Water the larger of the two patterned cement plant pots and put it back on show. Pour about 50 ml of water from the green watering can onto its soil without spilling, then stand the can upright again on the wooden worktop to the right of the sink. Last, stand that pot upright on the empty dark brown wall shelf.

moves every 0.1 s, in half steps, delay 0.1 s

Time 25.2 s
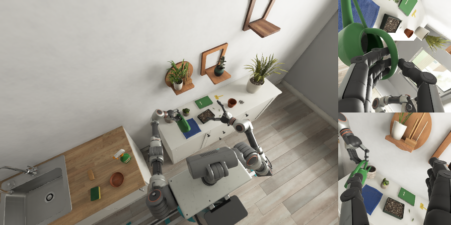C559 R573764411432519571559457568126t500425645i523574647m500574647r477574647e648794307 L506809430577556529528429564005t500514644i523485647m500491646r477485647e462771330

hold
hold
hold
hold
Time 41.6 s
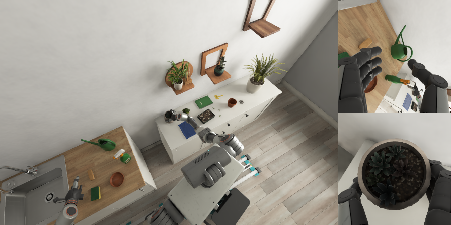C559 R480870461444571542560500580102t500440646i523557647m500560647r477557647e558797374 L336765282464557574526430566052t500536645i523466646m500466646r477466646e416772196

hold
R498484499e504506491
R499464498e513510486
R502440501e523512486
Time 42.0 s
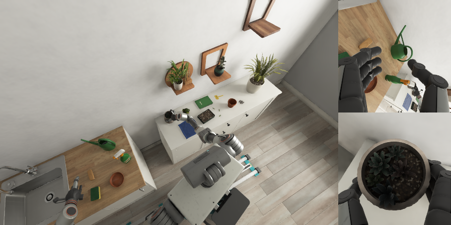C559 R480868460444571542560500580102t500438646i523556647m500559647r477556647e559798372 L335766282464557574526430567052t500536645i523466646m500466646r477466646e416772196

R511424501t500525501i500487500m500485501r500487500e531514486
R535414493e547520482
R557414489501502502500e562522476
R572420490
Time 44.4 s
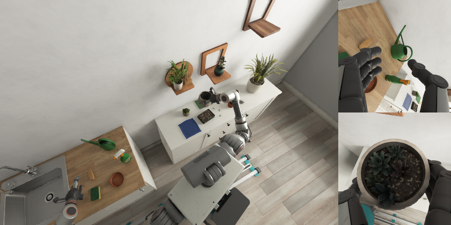C559 R566774450449571549569500572103t500438646i523556647m500558647r477556647e626787365 L336765282464557574526430566052t500536645i523466646m500466646r477466646e416772196

R544398503502504499500e518456545
R540396504
R538394504501504502500
R535392505500506500500e539420539
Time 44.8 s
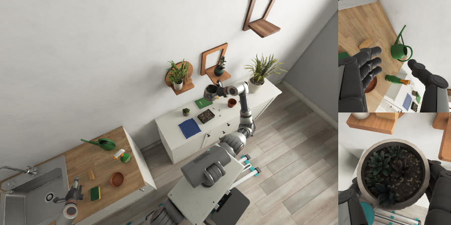C559 R575753451451571550571500570103t500438646i523556647m500559647r477556647e631777374 L336765282464557574526430566052t500536645i523466646m500466646r477466646e416772196

R531392506e539414537
R527390507502504499500e525418539
R525388508502504501500e514420540
R523388508500504500500e513418536
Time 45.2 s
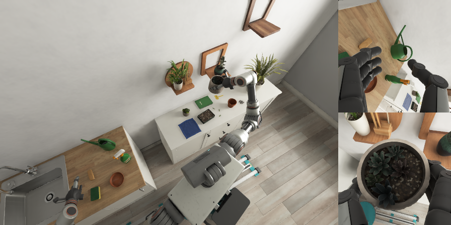C559 R582731453453571552573500568103t500438646i523556647m500558647r477556647e638759383 L336765282464557574526430566052t500536645i523466646m500466646r477466646e416772196

R523390508500504500500e514412529
R522388507502504499500e512410524
R524388506502506499500e511408518
R524388506e509406512
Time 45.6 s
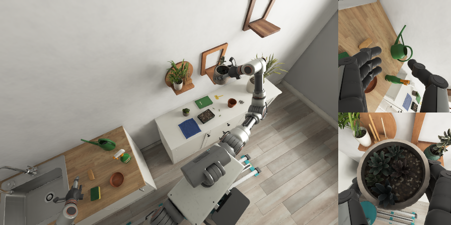C559 R587708456454571553575500566103t500438646i523556647m500558647r477556647e640739390 L336765282464557574526430566052t500536645i523466646m500466646r477466646e416772196

R522390507502504501500
R523390508502506501500
R523390508502506499500
R522390507
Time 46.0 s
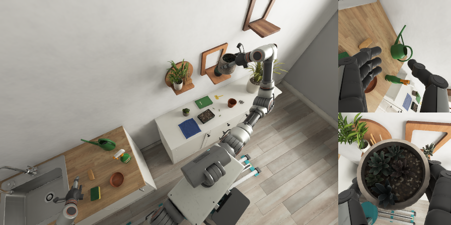C559 R593682460456571555578500563103t500438646i523556647m500558647r477556647e641712392 L336765282464557574526430566052t500536645i523466646m500466646r477466646e416772196

R522392505502504499500
R519406503502506499500
R515428500
R506458498
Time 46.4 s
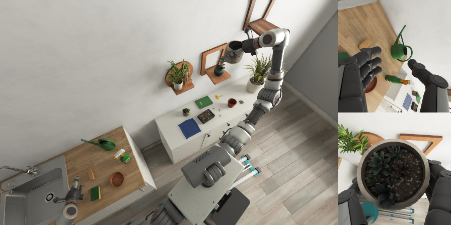C559 R597664461457571556579500561103t500438646i523556647m500559647r477556647e639696390 L336765282464557574526430566052t500536645i523466646m500466646r477466646e416772196

hold
hold
R501496498
hold
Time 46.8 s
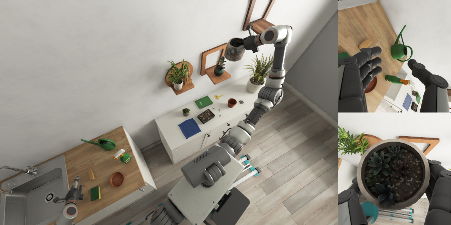C559 R597662462458571556579499561103t500438646i523556647m500558647r477556647e638691390 L336765282464557574526430566052t500536645i523466646m500466646r477466646e416772196

B499496500
B497490502
B495483504
B493476505
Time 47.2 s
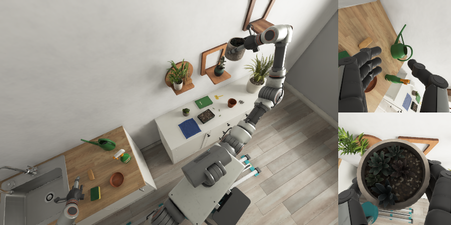C559 R598661463458571556579499561103t500438646i523556647m500558647r477556647e640692391 L337766282464557574526430566052t500536645i523466646m500466646r477466646e418772196

B490469506
B488462507
R507494496501500502500 B487457509
B485452510
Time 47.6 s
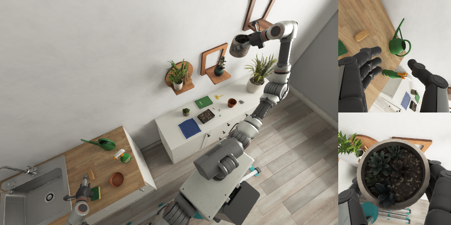C559 R609662471457571555578499562103t500438646i523556647m500558647r477556647e650692399 L351766285463557573525430567052t500536645i523466646m500466646r477466646e431772200

B483447511
B481443512
B479441512
B477438513
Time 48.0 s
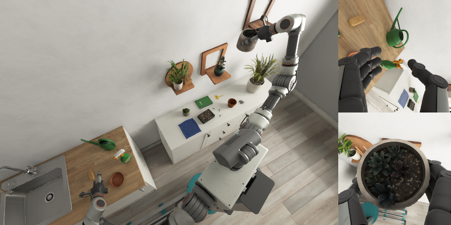C559 R624662485454571554576499565103t500438646i523556647m500558647r477556647e667692413 L373766290460557572522430568052t500536645i523466646m500466646r477466646e455772207

B476436513
B475434514
B475434514
B474435514
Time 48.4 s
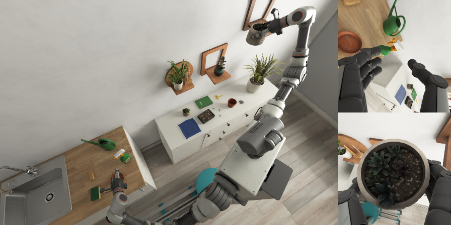C559 R644662500452571552573500568103t500438646i523556647m500558647r477556647e689692430 L401765295457557570519430569052t500536645i523466646m500466646r477466646e486772216

B473437513
B473439513
B474441513
B475444512
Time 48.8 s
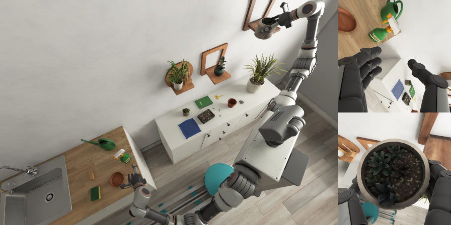C559 R663662516450571550570500571103t500438646i523556647m500558647r477556647e711692448 L429765301454557568517430570052t500536645i523466646m500466646r477466646e516772225

B476448511
B477453510
R496492493 B479458509
B482463508
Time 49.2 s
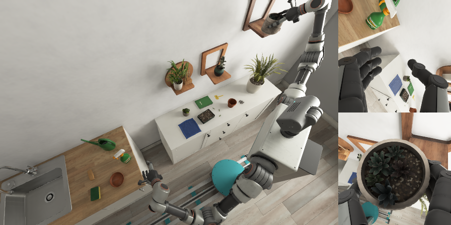C559 R680662529448571548568500574103t500438646i523556647m500559647r477556647e732692465 L454765306452557566514430570052t500536645i523466646m500466646r477466646e548772235

B484469507
B487475506
B491481504
B494487503
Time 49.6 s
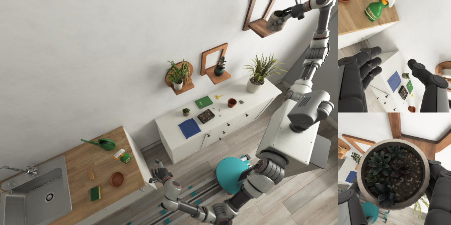C559 R687662535447571547566500575103t500438646i523556647m500558647r477556647e740692471 L465765308450557566513430570052t500536645i523466646m500466646r477466646e559772238

B496494501
hold
hold
hold
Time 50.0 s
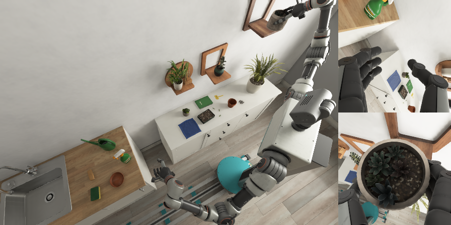C559 R689662536447571547566500575103t500438646i523556647m500558647r477556647e743692473 L467765308450557565513430570052t500536645i523466646m500466646r477466646e563772239

hold
hold
hold
hold
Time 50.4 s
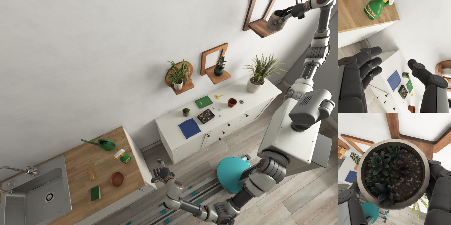C559 R688662536447571547566500575103t500438646i523556647m500558647r477556647e743692473 L467765308450557565513430570052t500536645i523466646m500466646r477466646e563772239

hold
hold
R495496512
R492502533
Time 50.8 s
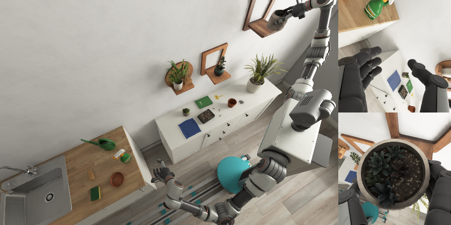C559 R688662536447571547566500575103t500438646i523556647m500558647r477556647e743692473 L467765308450557566513430570052t500536645i523466646m500466646r477466646e563772239

R488508551t500524501i500487501m500486501r500487501
R487508559
R485510562
R484508558
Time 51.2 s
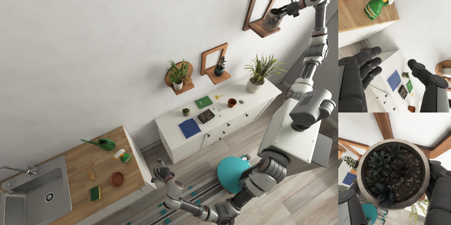C559 R685665549447571546566500575103t500438646i523556647m500559647r477556647e740688474 L467765308450557565513430570052t500536645i523466646m500466646r477466646e563772239

R487510547
R490512534
R496514516
R500512500
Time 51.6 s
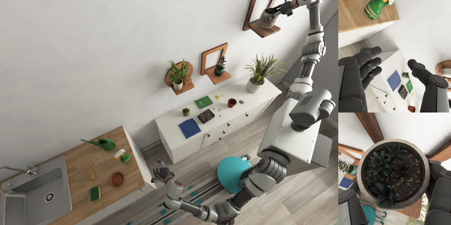C559 R682670560447571546566500575103t500438646i523556647m500558647r477556647e734686476 L467765308450557565513430570052t500536645i523466646m500466646r477466646e563772239

hold
R502494491
hold
hold
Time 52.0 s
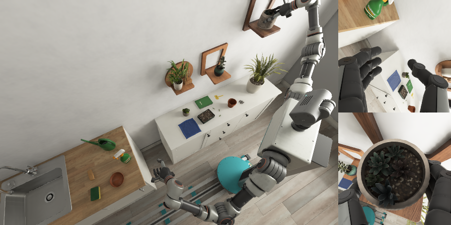C559 R683672560447571547566500575103t500438646i523556647m500558647r477556647e735687476 L467765308450557565513430570052t500536645i523466646m500466646r477466646e563772239

hold
hold
R504490493
R504488491
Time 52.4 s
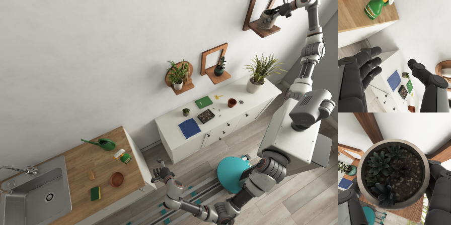C559 R682672560447571547566500575103t500438646i523556647m500558647r477556647e735688476 L467765308450557565513430570052t500536645i523466646m500466646r477466646e563772239

hold
hold
hold
R500492494
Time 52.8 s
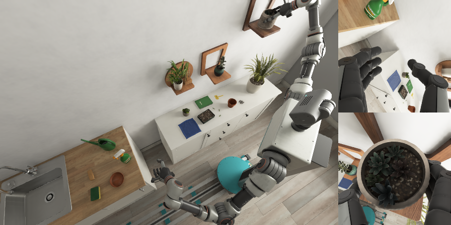C559 R683671559447571547566500575103t500438646i523556647m500558647r477556647e735687476 L467765308450557566513430570052t500536645i523466646m500466646r477466646e563772239

R502494493
R502498493
R502500493
R500502494
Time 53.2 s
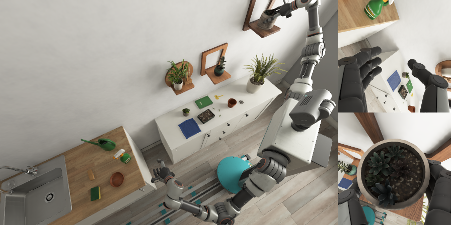C559 R683672559447571547566500575103t500438646i523556647m500558647r477556647e736688476 L467765308450557566513430570052t500536645i523466646m500466646r477466646e563772239

R500504494
R501504496
R501502496
R500502494
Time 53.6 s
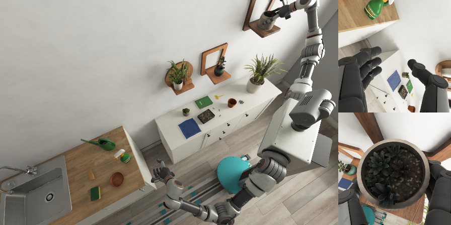C559 R683675560447571547566500575103t500438646i523556647m500558647r477556647e737690476 L467765308450557566513430570052t500536645i523466646m500466646r477466646e563772239

R502504493
R500492494
R501490496
hold
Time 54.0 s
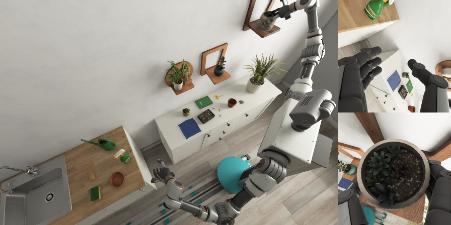C559 R683675559447571547566500575103t500438646i523556647m500559647r477556647e737691476 L467766308450557566513430570052t500536645i523466646m500466646r477466646e563772239

hold
hold
hold
R498498494t500515502i500491501m500491501r500491501
Rt500504500i500498500m500498500r500498500
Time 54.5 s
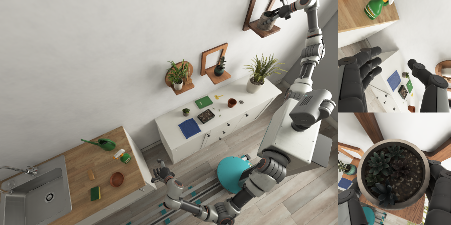C559 R683675560447571547566500575103t500438646i523556647m500559647r477556647e737690476 L467765308450557566513430570052t500536645i523466646m500466646r477466646e563772239

R501496496t500499500i500501500m500501500r500501500
Rt500498500i500501500m500501500r500501500
Rt500498500i500502500m500502500r500502500
Rt500498500i500502500m500502500r500502500
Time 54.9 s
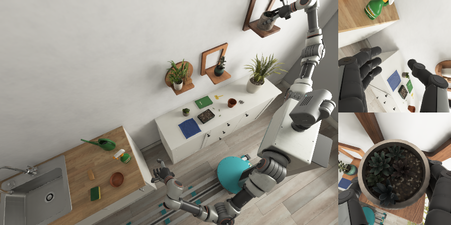C559 R683675559447571547566500575107t500436645i523559647m500561646r477558647e737691476 L467765308450557566513430570052t500536645i523466646m500466646r477466646e563772239

Rt500495500i500507500m500506500r500507500
Rt500490500i500512500m500510501r500508501
Ri500509500m500506501r500511500
Rt500495500i500507500m500505500
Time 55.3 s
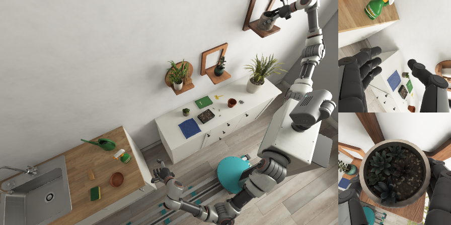C559 R683674559447571547566500575123t500429645i523568647m500570647r477566647e737691476 L467765308450557566513430570052t500536645i523466646m500466646r477466646e563772239

Ri500502500
hold
R505500495t500498500i500502500m500503500r500502500
R520500480m500502500r500502500
R538498465
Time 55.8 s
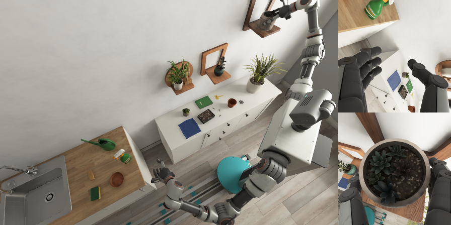C559 R683675559447571547566499575126t500426645i523573647m500573647r477572647e737691476 L467765308450557566513430570052t500536645i523466646m500466646r477466646e563772239

R558496452
R568496443
R571496440
R565498442
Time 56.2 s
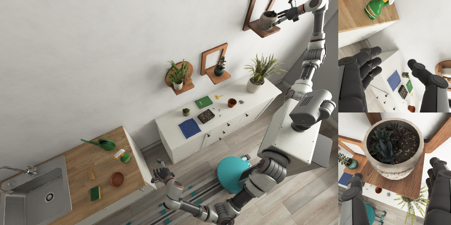C559 R694674549447570548566499575126t500424645i523574647m500574647r477574646e744700475 L467765308450557566513430570052t500536645i523466646m500466646r477466646e563772239

R553498451
R538498465
R520500482
R505500495
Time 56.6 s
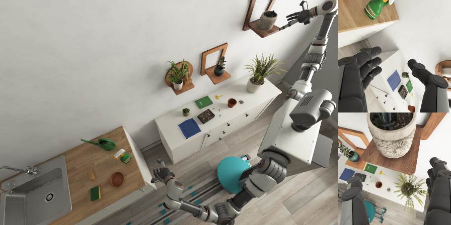C559 R706673538447570547566499575126t500424645i523574647m500574647r477574646e747707475 L467765308450557566513430570052t500536645i523466646m500466646r477466646e563772239

hold
hold
hold
hold
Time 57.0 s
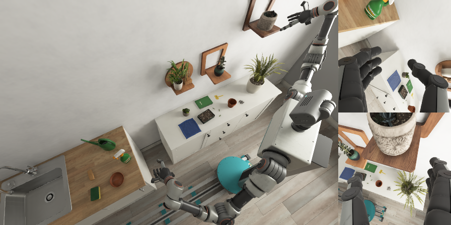C559 R707674537447571547566500575126t500424645i523574647m500574647r477574646e747707475 L467765308450557566513430570052t500536645i523466646m500466646r477466646e563772239

R501500502
R499502504
hold
hold
hold
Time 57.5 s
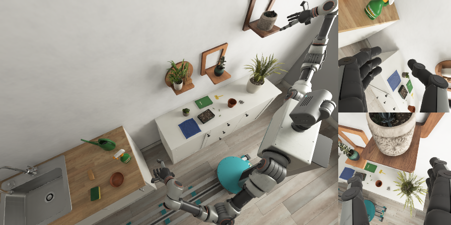C559 R707674538447571547566500575126t500424645i523574647m500574647r477574646e747707475 L467765308450557566513430570052t500536645i523466646m500466646r477466646e563772239

hold
hold
hold
hold
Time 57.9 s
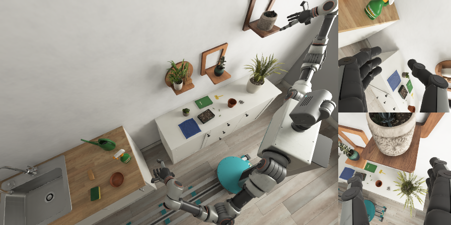C559 R707674538447571547566500575126t500424645i523574647m500574647r477574646e747707475 L467765308450557566513430570052t500536645i523466646m500466646r477466646e563772239

hold
hold
hold
hold
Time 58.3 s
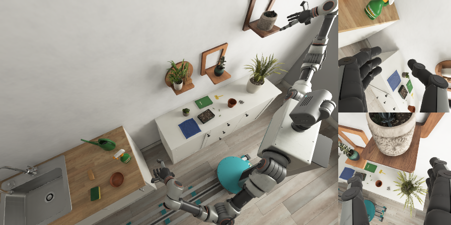C559 R707674538447571547566500575126t500424645i523574647m500574647r477574646e747707475 L467765308450557566513430570052t500536645i523466646m500466646r477466646e563772239

done
